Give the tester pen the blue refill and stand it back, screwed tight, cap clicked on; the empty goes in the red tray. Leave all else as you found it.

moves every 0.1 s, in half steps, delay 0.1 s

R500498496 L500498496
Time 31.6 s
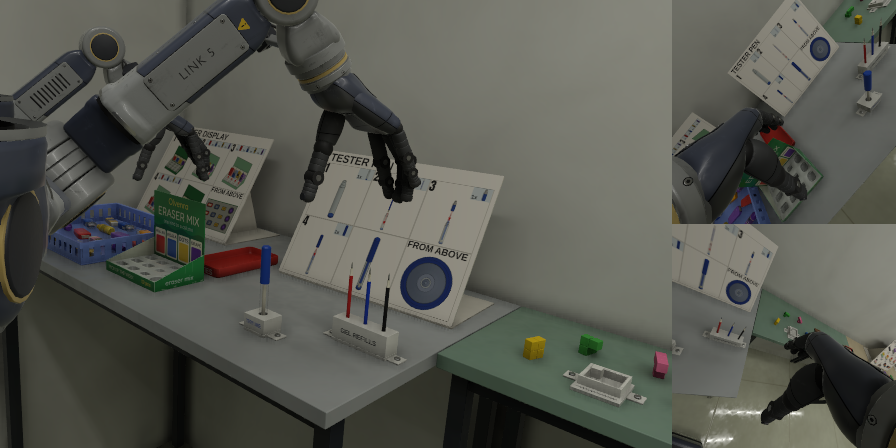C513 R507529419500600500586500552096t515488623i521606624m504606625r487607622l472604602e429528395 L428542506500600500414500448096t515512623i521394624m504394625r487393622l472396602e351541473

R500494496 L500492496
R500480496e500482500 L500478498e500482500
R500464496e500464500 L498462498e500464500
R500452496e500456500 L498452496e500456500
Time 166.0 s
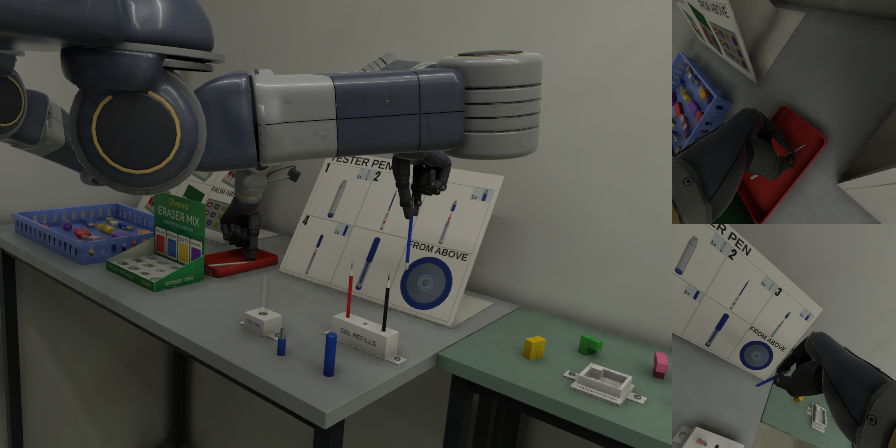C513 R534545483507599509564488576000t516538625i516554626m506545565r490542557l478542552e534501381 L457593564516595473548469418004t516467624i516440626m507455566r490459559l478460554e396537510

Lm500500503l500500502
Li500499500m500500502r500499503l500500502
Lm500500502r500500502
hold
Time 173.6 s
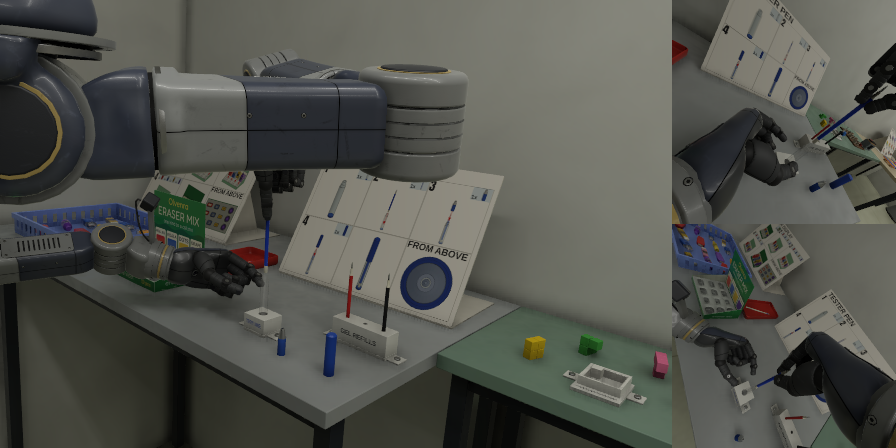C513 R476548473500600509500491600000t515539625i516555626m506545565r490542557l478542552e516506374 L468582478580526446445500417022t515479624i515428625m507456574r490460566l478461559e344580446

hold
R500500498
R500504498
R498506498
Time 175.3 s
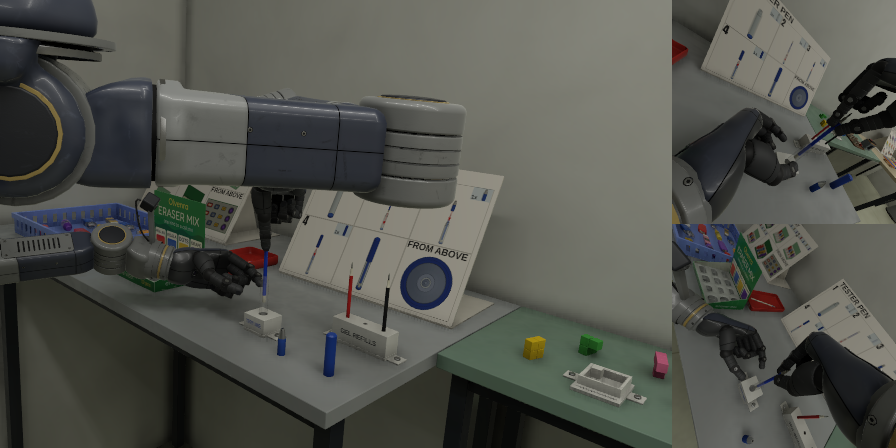C513 R476563473500600508500492600000t515539625i516555626m506545565r490542557l478542552e516515374 L468582478580526446445500417022t515479624i515428625m507456574r490460566l478461559e344581446

R500536498e500520498
R498522498502500500500e500514498
R498508498e498506502
hold
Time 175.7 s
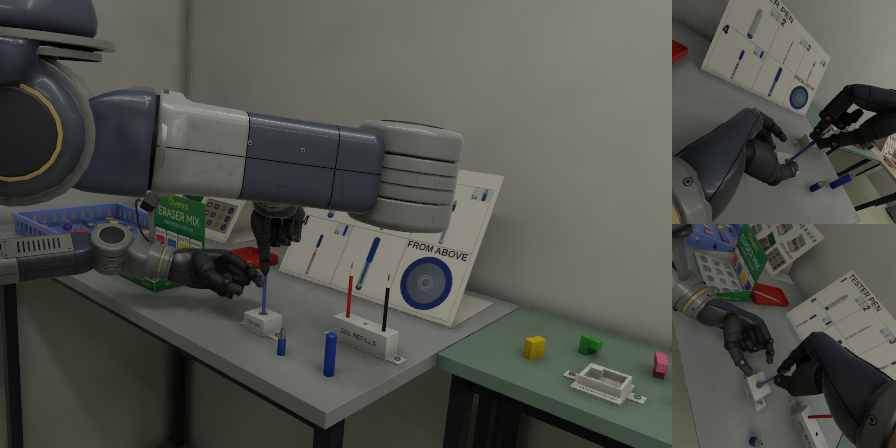C513 R476570473500600509500491600000t515539625i516555626m506545565r490542557l478542552e516518374 L468582479580526446445500417022t515479624i515428625m507456574r490460566l478461559e344580446

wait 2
Rt501505498i501495498
Rt500501500i500499500
Rt500499500i500502500
Rt500497500i500503500
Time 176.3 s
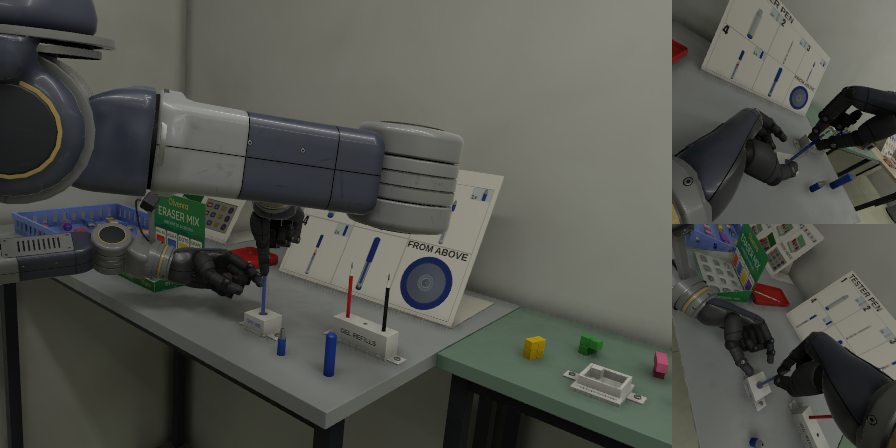C513 R476570473500600509500491600000t515538625i516555626m506545565r490542557l478542552e516518374 L468582479580526446445500417022t515479624i515428625m507456574r490460566l478461559e344580446

Rt500496500i499503500
Rt500494499i498512500m500499502r500500502l500500502
Rt500493499i498513499m500499505r500498503l500498504
Rt500496499i499507498m500498505r500497504l500499503
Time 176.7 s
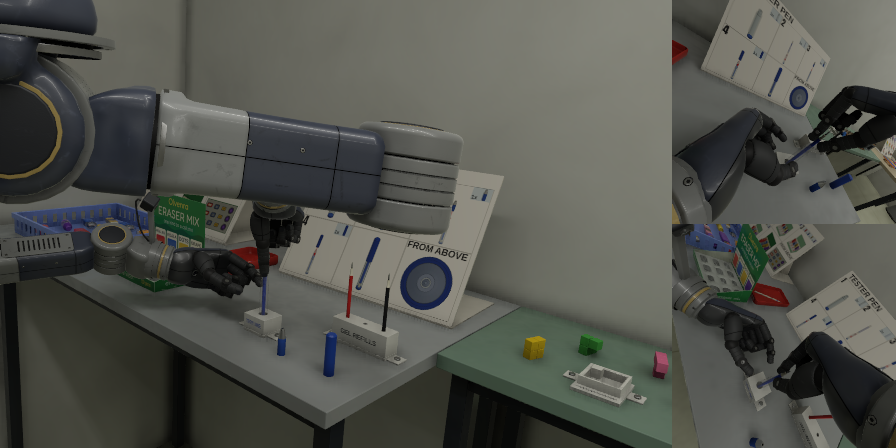C513 R476570473500600509500491600005t515532625i515561627m506544566r490542558l478541553e516518374 L468582478580526446445500417022t515479624i515428625m507456574r490460566l478461559e344580446

Ri500501499m500498504r500498504l501498504
Rt500501500m500499503r500499503l501499504
R500490498t500495500i500505500l501499503
R500472498i500505500m500501502r500500502
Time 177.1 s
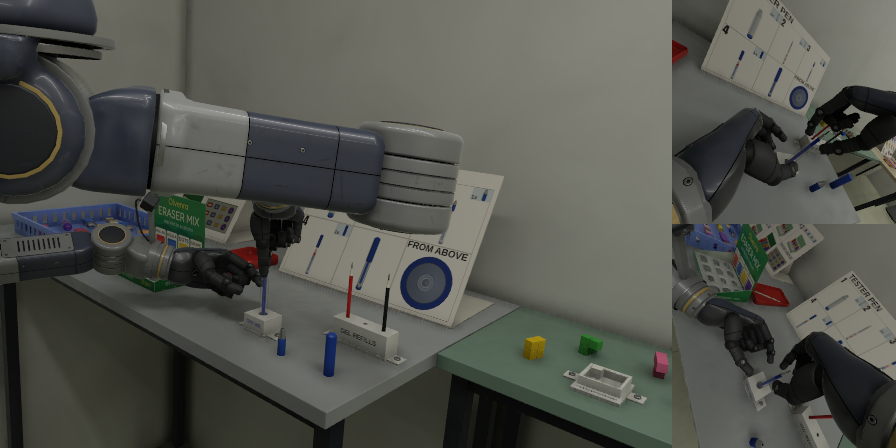C513 R476570473500600509500491600008t515530624i515565626m506542571r490539563l479539558e516518374 L468582479580526446445500417022t515479624i515428625m507456574r490460566l478461559e344580446

R498458498l500500501
R498452498m500501502r500500502
R498454498r500501501e500472504
R500460498r500501501e500470500
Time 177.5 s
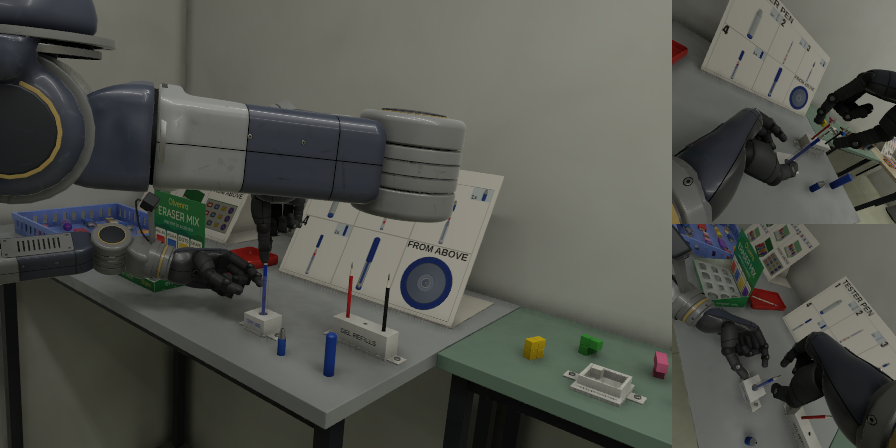C513 R476562473500600509500491600016t515525624i515569626m507543573r490539565l478539559e516515374 L468582478580526446445500417022t515479624i515428625m507456574r490460566l478461559e344580446

R500472498e500484500
R500486498
hold
hold
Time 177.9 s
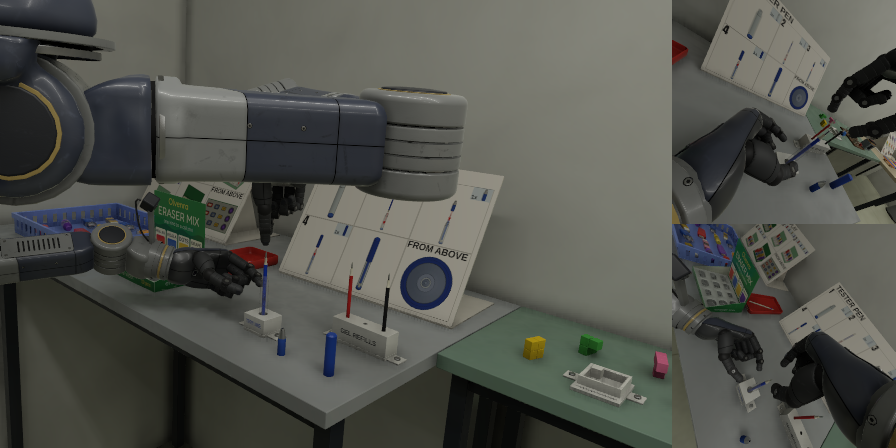C513 R476556473499600509500491600017t515525624i515570626m507543574r490540566l478539560e516511374 L468582478580526446445500417022t515479624i515428625m507456574r490460566l478461559e344581446

hold
Rt500499500i500502500m500500501
Rt500491502i501511502m499501512
Rt500478502i501522502m498515535
Rt500470499i504528499m497543546
Rt501473497i504522497m499557536
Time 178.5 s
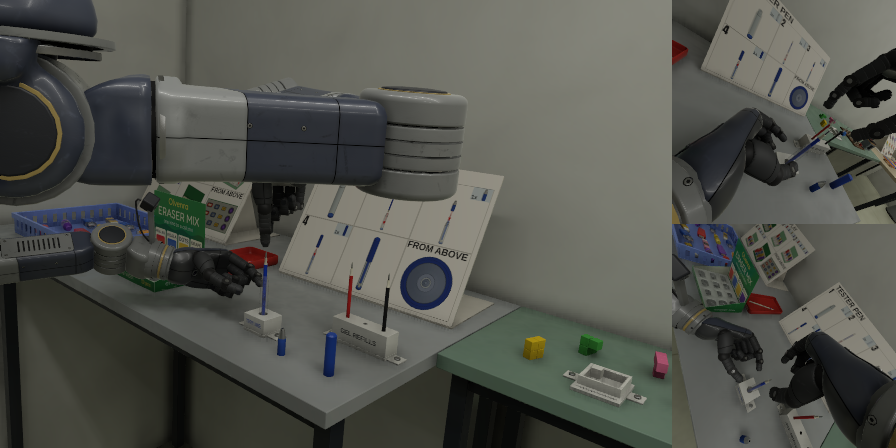C513 R476556473500600509500491600044t514509627i516587628m505550601r490540566l478539560e516511374 L468582479580526446445500417022t515479624i515428625m507456574r490460566l478461559e344581446

Ri507514497m502542515
Rm503524501
Rm502510499
hold
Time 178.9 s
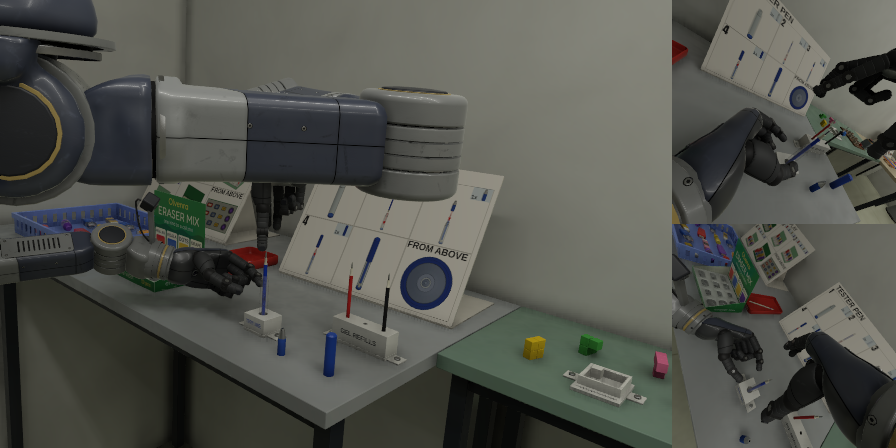C513 R476556473499600509500491600096t515488623i523605625m506603625r490540566l478539560e516511374 L468582479580526446445500417022t515479624i515428625m507456574r490460566l478461559e344581446

hold
hold
R509502477498506500500t500508501i500496501m500497500
R519506457496510500500t500516501i500488501m500488500
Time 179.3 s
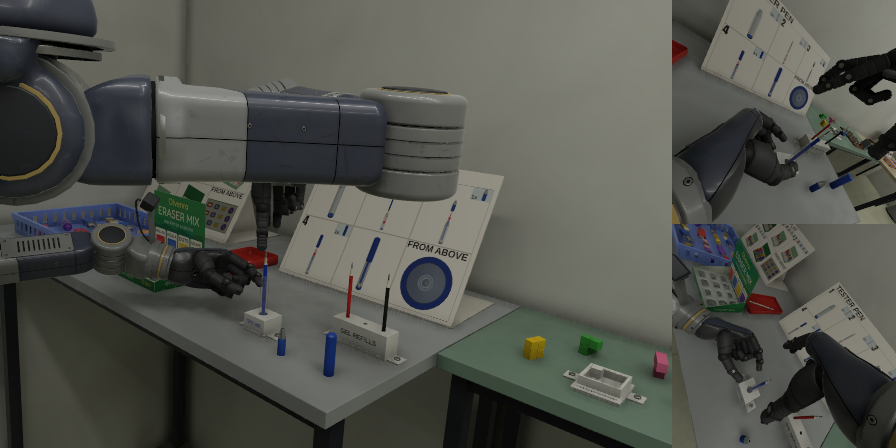C513 R476556473499600509501491600096t515488623i524605625m507606625r490540566l478539560e516511374 L468582479580526446445500417022t515479624i515428625m507456574r490460566l478461559e344581446

R525508444496514500500t499515501i500489500m500488500
R526510440496516500500t499513500i500493499m500488500e509498449 L502500496t500496500i500504500
R526516440494516500500t500513500i500492499m500488500e507494447 L515504487t501490498i501509498r500500499
R525522444494516500500t500514500i500489500m500488500 L531508478t500497500i500503500r500500499
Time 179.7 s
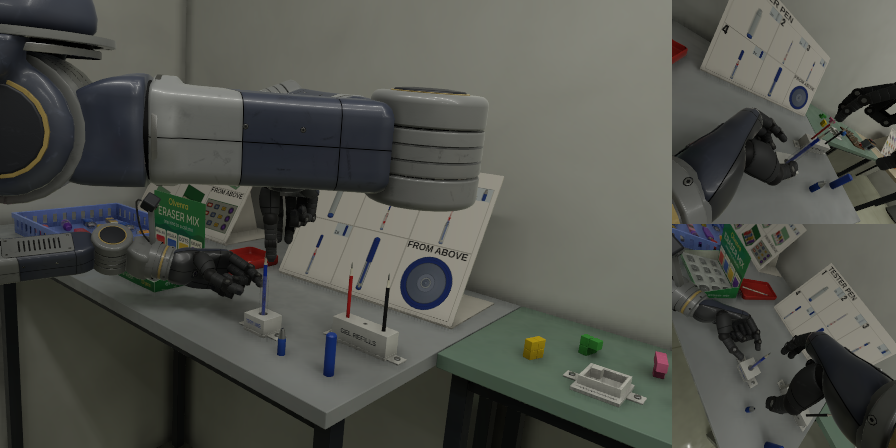C513 R482559461500600506512494599070t515507624i523592625m506592625r490540566l478539560e518511364 L469582478580526447445500417019t515477624i515430625m507456574r490460566l478461559e345580446

R519536457494514500500t500513500i500488500m500488500 L534512474t500489498i501511498m500500499l501499499
R512550471496512500500t500510500i500488500m500488500 L531510476t499501501i499500501m499500500r500500501l501500500
R505562486496510500500t500509500i500488500m500488500 L519506485t500498501i500502501r500500501
R500562494496508500500t500501500i500489500m500493500e498532506 Lt500499501i500501501m500500501l500500501
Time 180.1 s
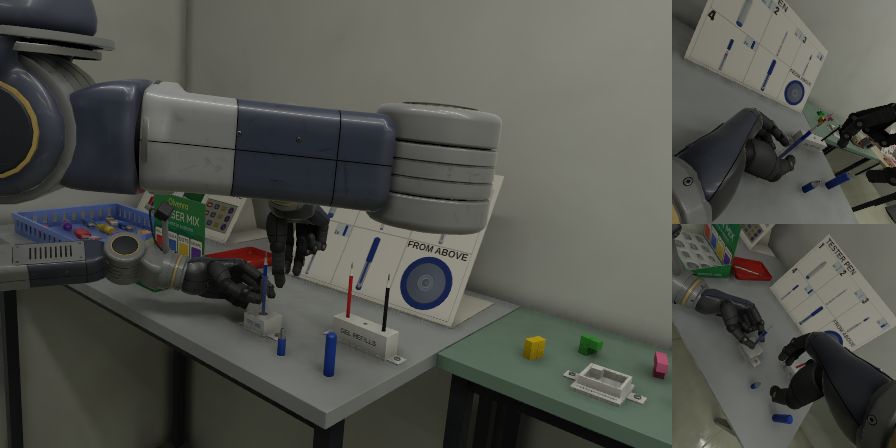C513 R486570452500600502523498597036t515523624i523574626m506574625r490540566l478539560e518516356 L476584473580526446444500417010t515471624i515436625m506456574r490460566l479461559e349581448

R498556498498506500500t500502500i500495500m500495500e497528510 Lt500496500i500505500
R498546500498506500500t500503499m500498499e498522508 L496498500t500495500i500506500
R496528500t501517496i499494498m500492497r500500498l501500498 Lt499495500i500505500
Rt500503499i500497499m500498499r500500501l501500500 Lt500496500i501505500
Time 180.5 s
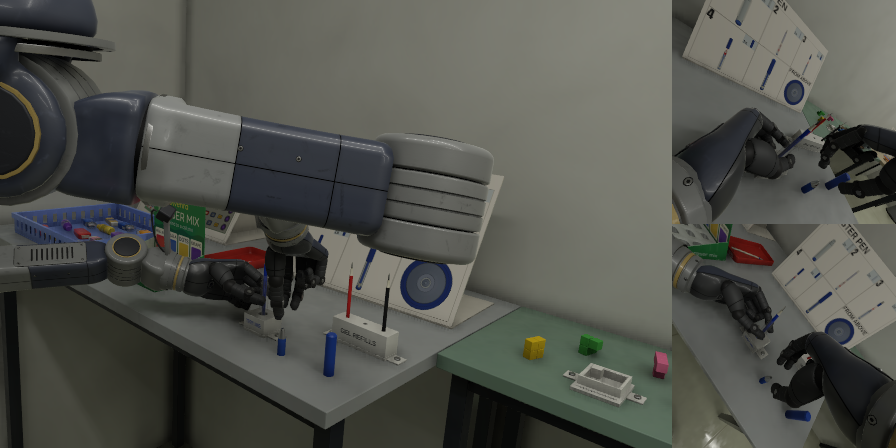C513 R486580452499600500527500596023t515529623i523567625m506567624r490540565l479539559e518520358 L476584473580526446445500417002t515466624i516442626m506456574r490460566l479461560e349581448

Rt501512497i500492498m500494498r500500499l500500499 Lt500495500i501506500
Rt500492502i501503501m500502502r500500501l500500501 Lt501492498i502509497r500500499
R500498498t500493502 Lt503478491i504523489m500500497r500500497l500500498
Lt505465481i507533479l501500497
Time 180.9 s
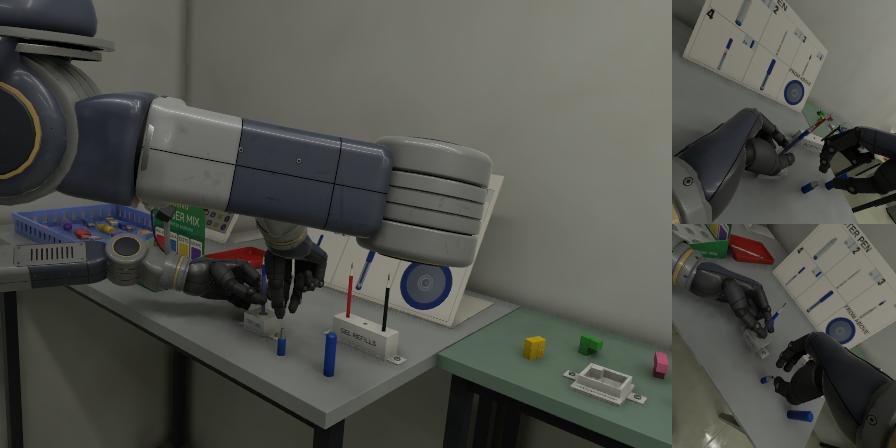C513 R486580452499600500527500596021t515529624i524566625m506566625r490540566l479539559e518521358 L476584473580526446444500417000t515463624i517447625m506456574r490460565l479461559e349581448

Lt505463479i507533479m500500497r500500497
Rm500501500 Lm500500497r500500497l501499497
Lt504469482i506529482m500500497r500500497
Lt504470483i506527483m500500497r500500497l500500498
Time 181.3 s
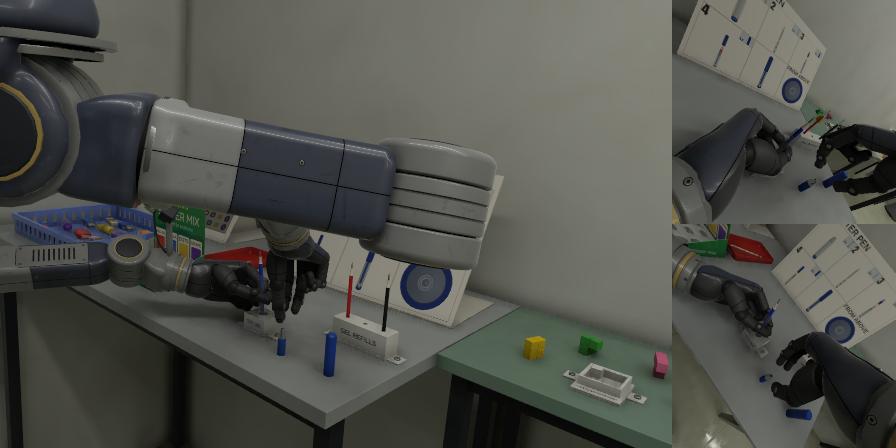C513 R487580452499600500527500596026t515526624i524568625m506567625r490540566l479539560e518520357 L477584471580526446444500417000t516456621i518452622m507456569r490460561l479460555e349581448

Lm500500497r500500497l500500498
hold
Lm500500497r500499497l500499498
hold
R494498502 Lm500500497l500499498
hold
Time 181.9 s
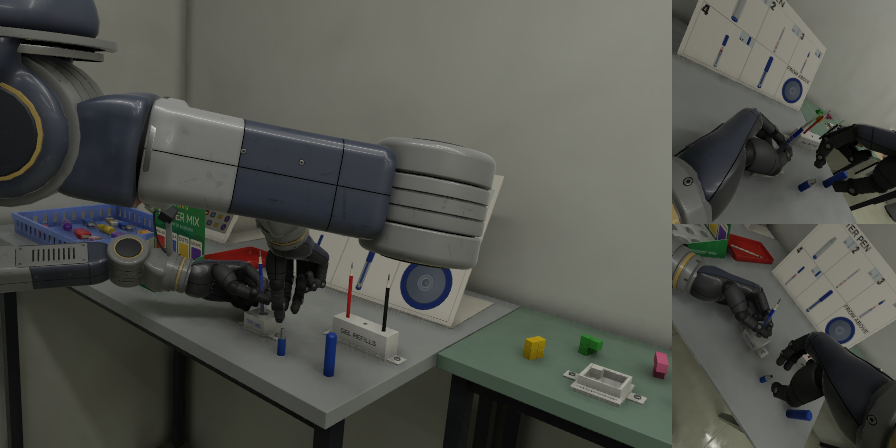C513 R487580452499600500527500596026t515526624i524568625m506568625r490540566l479539560e518520358 L477584471580526446444500417000t516457622i518452622m507456565r490459557l479459552e349581448

R494498502 Lm500499498r499499499l500499499
hold
hold
Li506527483r500498499
R494508500
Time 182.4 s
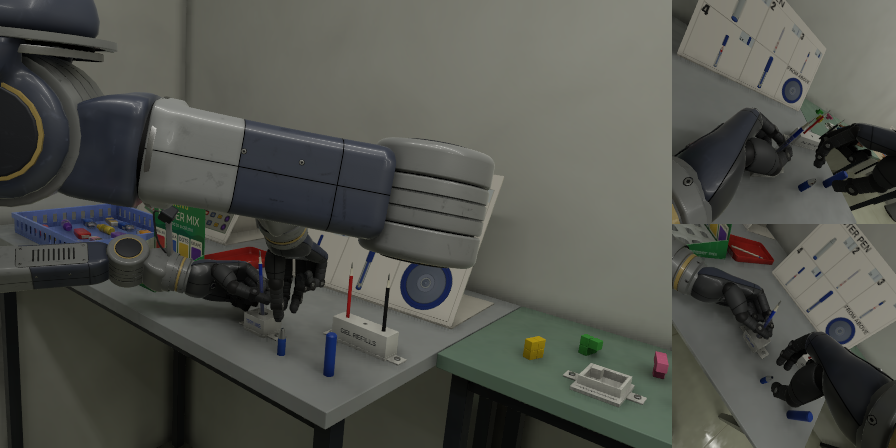C513 R486580452499600500527500596026t515526624i524568625m506568625r490540566l479539560e518521358 L477584471580526446444500417000t516457622i518452622m507455562r490458556l478458551e349581448

R494528500500500498500
R494540500
R494540500
R494540500
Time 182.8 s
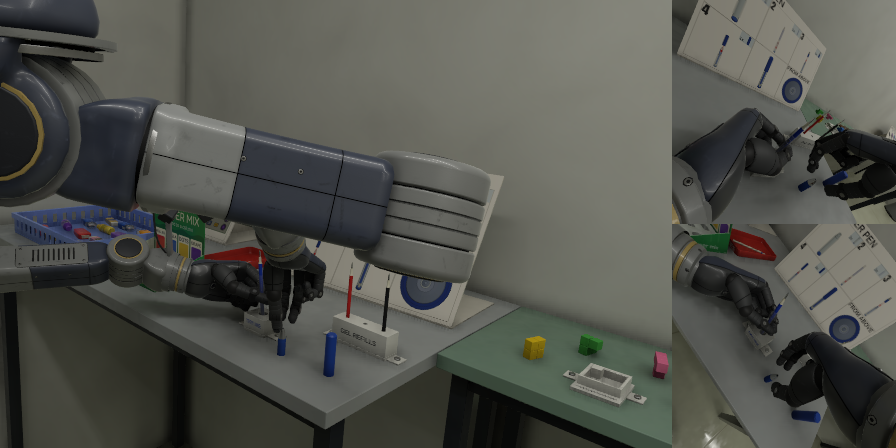C513 R486586452500600500527500596026t515526624i524568625m506568625r490540566l479539560e517526358 L477584471580526446444500417000t516457622i518452622m507455562r490457556l478458551e349581448

R496538500e496520500
R496528500e496514502
R496512500e498508500
Re500502498
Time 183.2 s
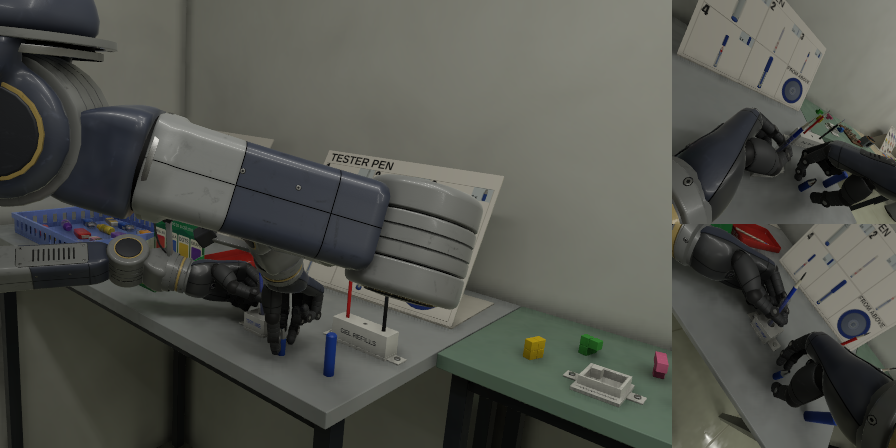C513 R486594452500600500527500596026t515526624i524568625m506568625r490540566l479539560e516529359 L477584471580526446444500417000t516457622i518452622m507455562r490457555l478458551e349581448

hold
hold
Rt500504500i500496500m500496500 Lt505469482i506527484
Rt500505500m500495500
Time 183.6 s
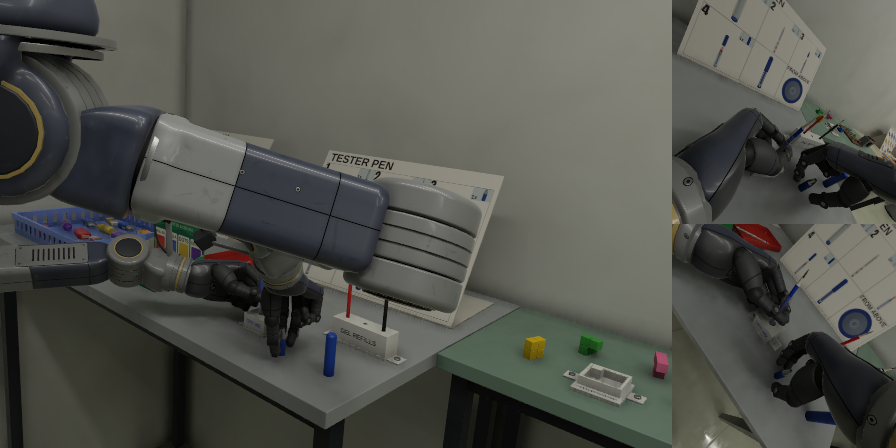C513 R486594452500600500527500596025t515527624i524567625m506567625r490540566l479539560e516529358 L477584471580526446444500417000t516457622i517452623m507455562r490457555l478458551e349581448

Rt500505500i500495500m500495500
Rt500504500i500495500m500495500
Rt500504500i500495500m500495500
Rt500504500i500495500m500495500
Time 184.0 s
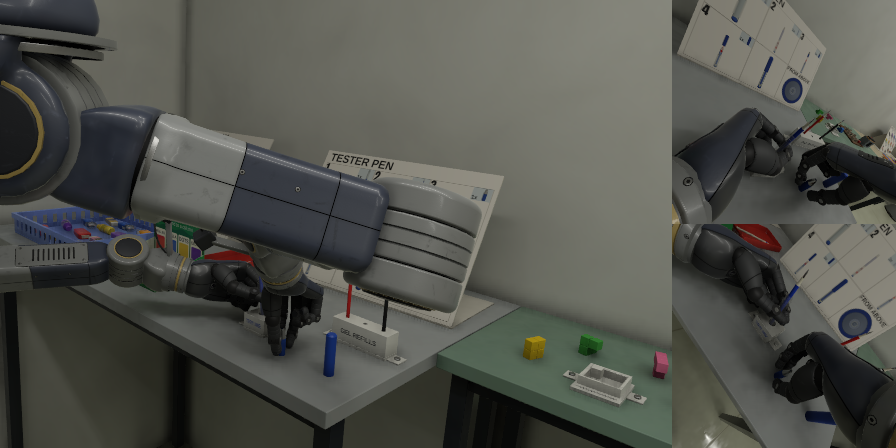C513 R486594452500600500527500596012t515533624i524560625m506560625r490540566l479539560e516529358 L477584471580526446444500417000t516457622i517451623m507455562r490457555l478458551e349581448

Rt500504500i500495500m500495500
Rt500504500i500495500m500495500
Rt499500500i500495500m500499500
Ri500495500
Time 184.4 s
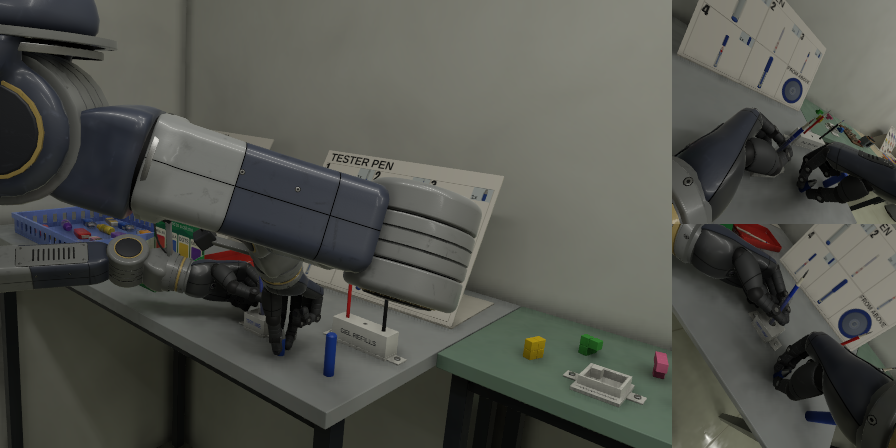C513 R486594452500600500527500596005t515535625i524555626m507556626r490540566l479539560e516529358 L477584471580526446444500417000t516457622i517451623m507455562r490457555l478458551e349581448

Rt500508498i499498499m499496498r500500499l500500499
Rt502515496i498497498m499492497r500500497l500500497
Rt502515495l501500497
Ri499495498m500492497r500500497
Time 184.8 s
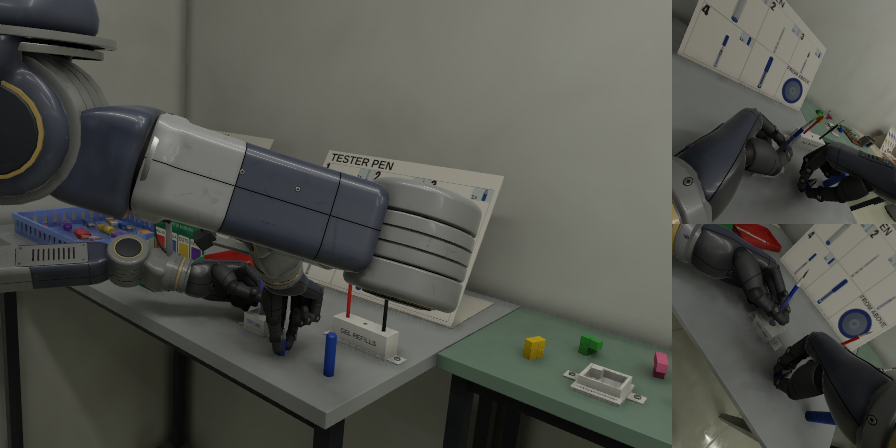C513 R486594452500600500527500596003t516537624i523554625m506556626r490540563l479539557e516529358 L477584471580526446444500417000t516457622i517451623m507455562r490457555l478458551e349581448

Rt500512496i499494498r500500497l501501497
Rt499511496m500492496
Rr500500497l500500498
R496496500r500501497l500500498 L489498513
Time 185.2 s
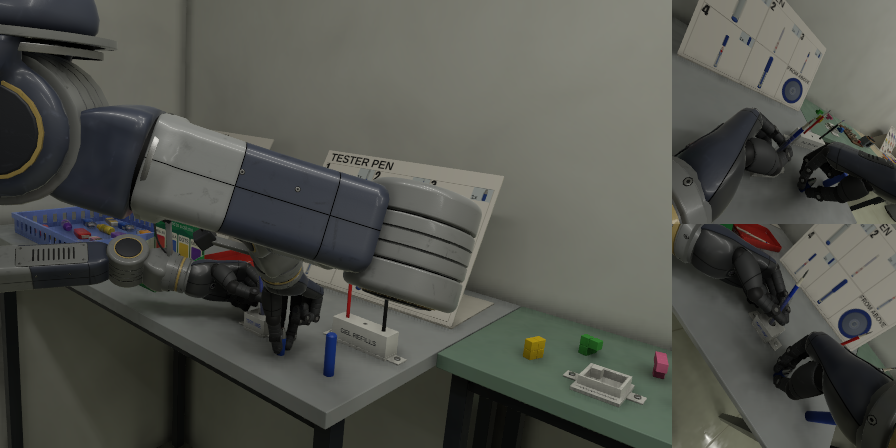C513 R486594452500600500527500596002t516537624i524554625m506556626r490540560l479540554e516529358 L477584471580526446444500417000t516457622i517452623m507455562r490457555l478458551e349581448

R496480500 L485500515
R496462500500498498500 L481504517
R496440500500492498500r500501498l500501498
R496422502500486498500e510438497 L483502519i506530480
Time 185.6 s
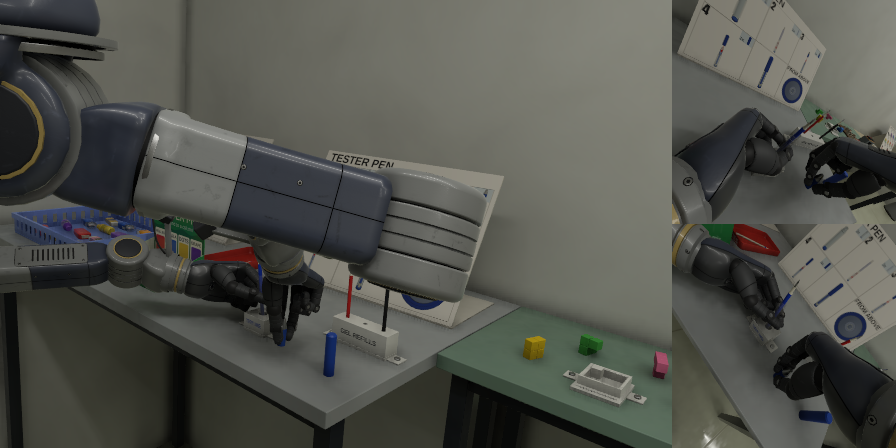C513 R486586452501600500524500597002t516537624i524554625m506556626r490541558l479540552e517525358 L477585471580526446444500417000t517457622i517451623m507455562r490457555l478458551e349581447

R494408502500480496500e510426493
R494402504500478496500r499501499l500501499e506432494
R490404509498476496500t499513496m499492496e500440500
R483410517498476494500t500514495i498494497m499491495r500501499l500501500e499450512
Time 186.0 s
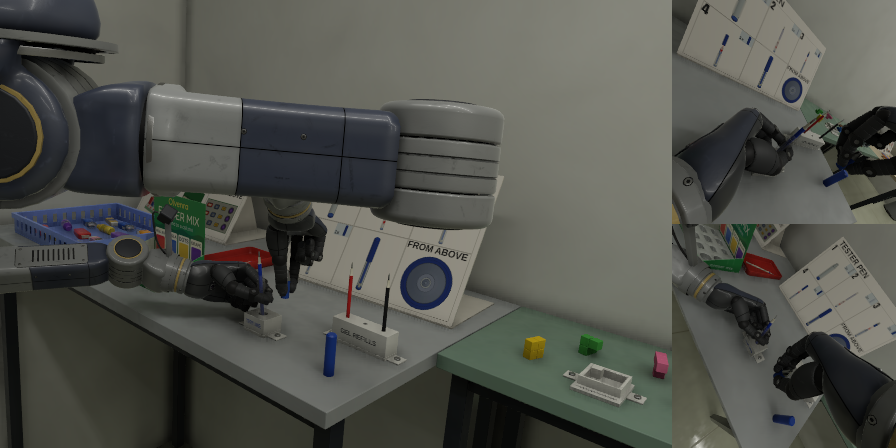C513 R486568452503600501511499599002t516537624i524554625m506556626r490542556l478541551e518513357 L477585471580526445443500418000t517457622i518451623m507455562r490457555l478458551e349581448

R470434536498474494500t499513496i499494498m500492496e496466536
R459462555498472494500t499512496i499495498r500501500e493484558
R452486565500472496500e488500573
R450498567500474496500e484506575
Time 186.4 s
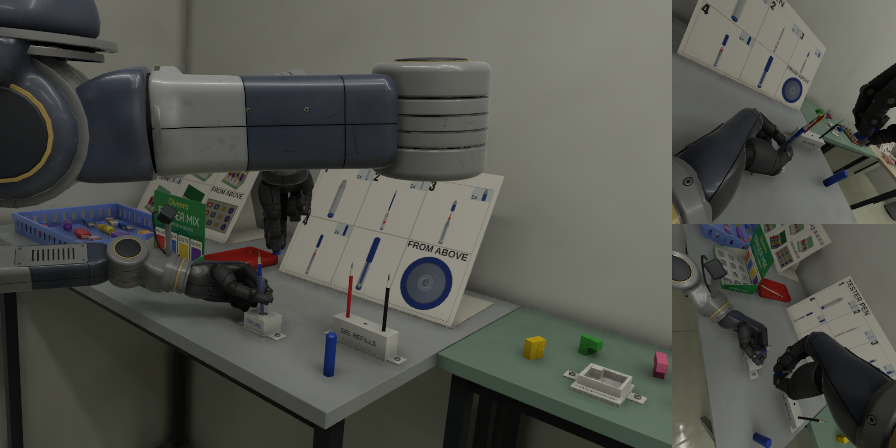C513 R479556463507600500488501599002t516537624i524553625m507555626r490543556l478542551e517505369 L477585471580526445443500418000t517457622i518451623m507455562r490457555l478458551e349581448

R457502557500478496500t499514495e484504563
R466502542500484496500t499513495
R479500523500492498500t499512496
hold
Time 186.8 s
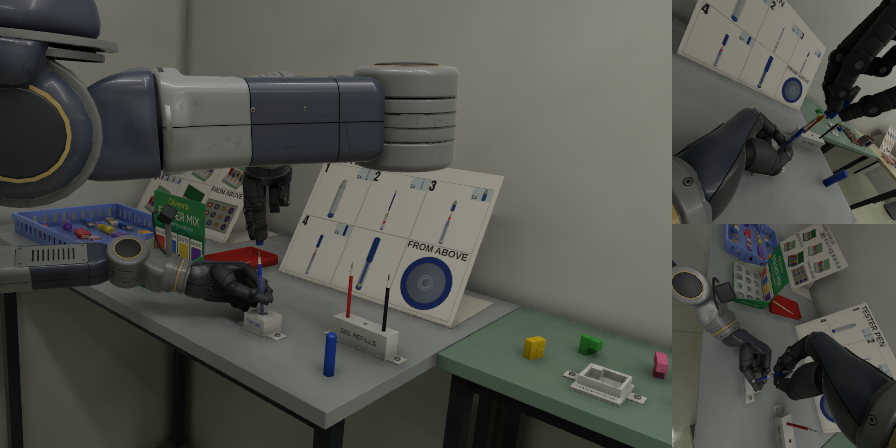C513 R472557472509600501475502597002t515537624i524553625m507556626r490543556l478542551e514505380 L477585471580526445443500418000t517457622i518451623m507455562r490457555l478458551e349581448

Ri499496498
hold
R494500502
hold
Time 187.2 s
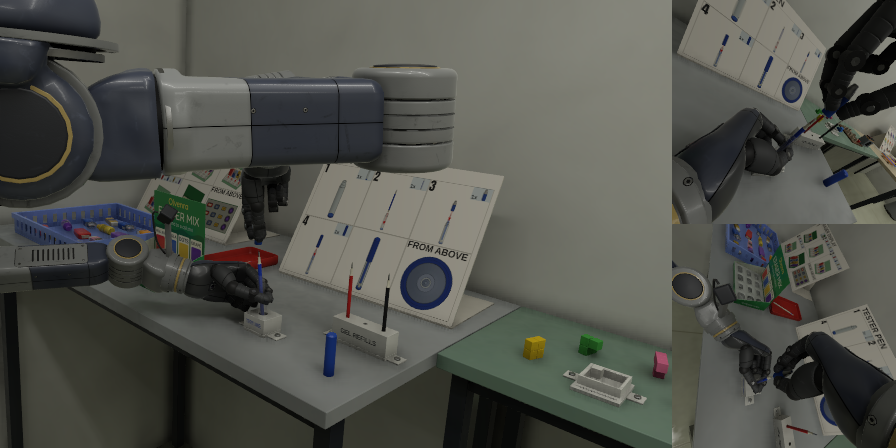C513 R472557472509600501475501597003t515537624i524553625m507556626r490543556l478542551e514505380 L477585471580526445443500418000t517457622i518451623m507455562r490457555l478458551e349581448

hold
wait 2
R494506502506500492500
R492514504509498483500
R492520502
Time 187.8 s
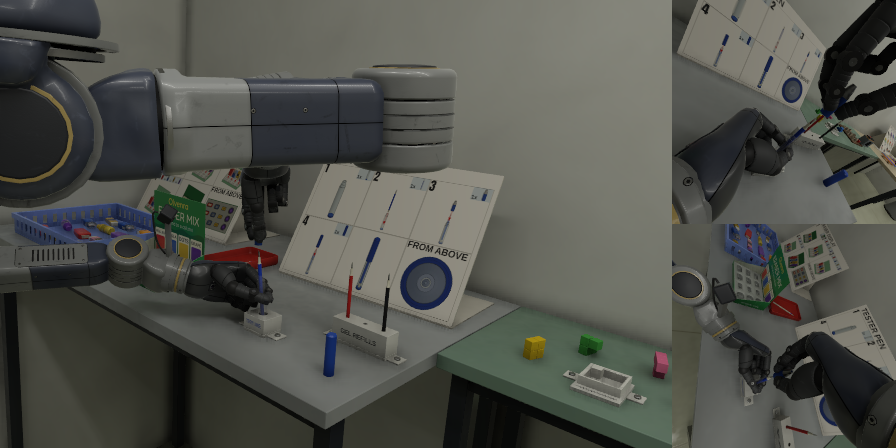C513 R473558472513599503475500597003t515537624i524553625m507556626r490543556l478542551e514505380 L477585471580526445443500418000t517457622i518451623m507455562r490457555l478458551e349581448

R494524502502500496500
R498526502
R498526502
R498526500
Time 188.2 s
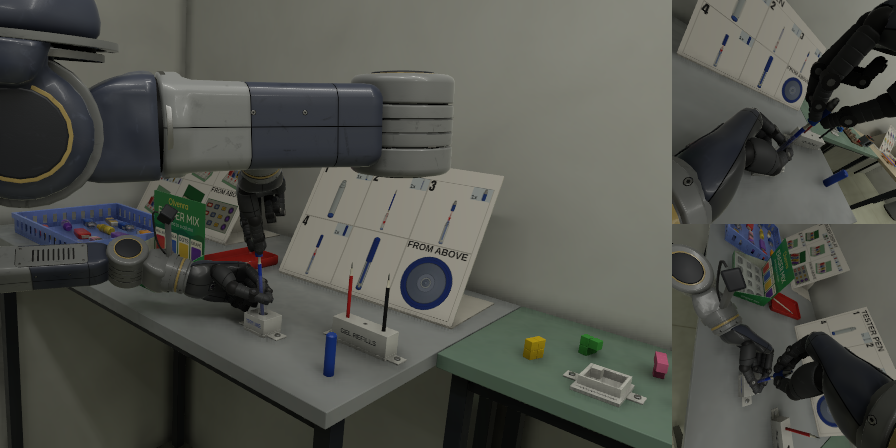C513 R473563473517598505475499597003t515537624i524553625m507556626r490543556l478542551e514507380 L477585471580526445443500418000t517457622i518451623m507455562r490457555l478458551e349581448

R496524500e500506500
R496520502e502506498
R496516502
R496514502t500513496i499497499
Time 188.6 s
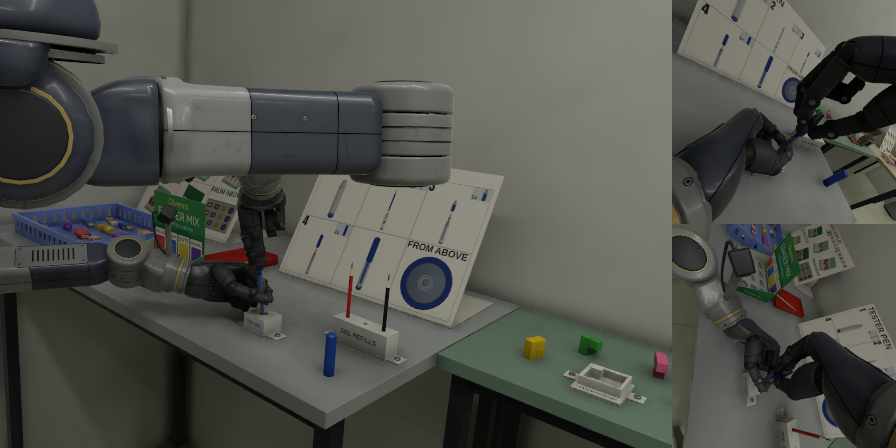C513 R473568473516598505475499597003t515537624i524553625m507556626r490543556l478542551e514510380 L477585471580526445443500418000t517457622i518451623m507455562r490457555l478458551e349581448

R496512502
R496506500
R496504500t501514495i499496499m499491496
Rt501515495i499495499
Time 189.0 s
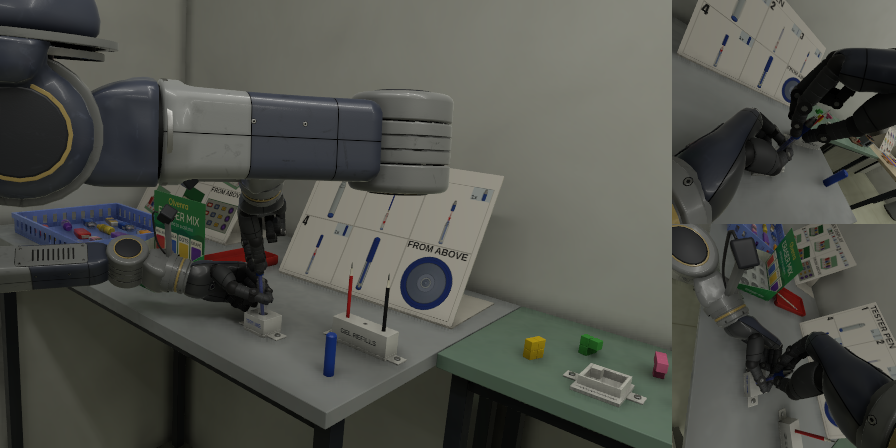C513 R473570473517598506475499597002t515537624i524554625m507556626r490543556l478542551e514511380 L477585471580526445443500418000t517457622i518451623m507455562r490457555l478458551e349581448

Rt501517494i498494498m498490495
R496500502m498489495
Rm499489495
hold
